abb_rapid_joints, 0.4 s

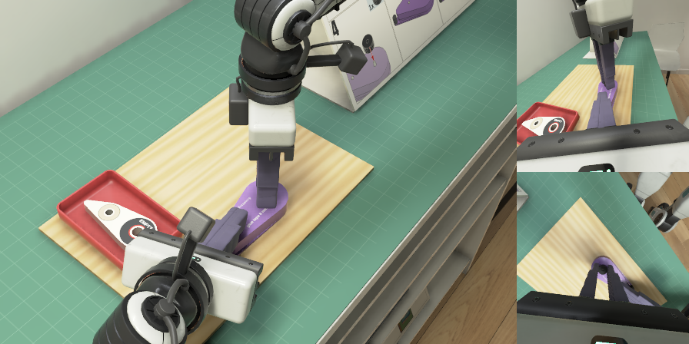R joints 111 42 -114 102 -76 78 39, 462 -203 38, 0 0 -100, -27 96 0, 21. L joints 73 21 -87 81 -52 38 -63, 483 -142 41, -6 -89 -45, -100 7 -1, 0. Torso joints 303. Base. Camera 346 326 652, 16 -66 -73, -97 -26 3
T_ROB_R: MoveAbsJ [110.9,41.6,-114.3,101.7,-76.3,77.6,39.5], vmax, fine, tool0;
T_ROB_R: g_MoveTo 20.7;
T_ROB_L: MoveAbsJ [73.3,21.5,-87.3,81.1,-52.0,38.4,-63.5], vmax, fine, tool0;
T_ROB_L: g_MoveTo 0.0;
Set_torso [302.8];
Set_base [0.0,0.0,0.0];

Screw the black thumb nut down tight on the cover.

T_ROB_R: MoveAbsJ [113.6,40.4,-118.2,101.3,-74.2,75.1,89.8], vmax, fine, tool0;
T_ROB_R: g_MoveTo 0.0;
T_ROB_L: MoveAbsJ [73.3,20.9,-88.6,80.2,-52.8,38.9,-62.9], vmax, fine, tool0;
T_ROB_L: g_MoveTo 0.1;
Set_base [-0.2,0.0,0.0];
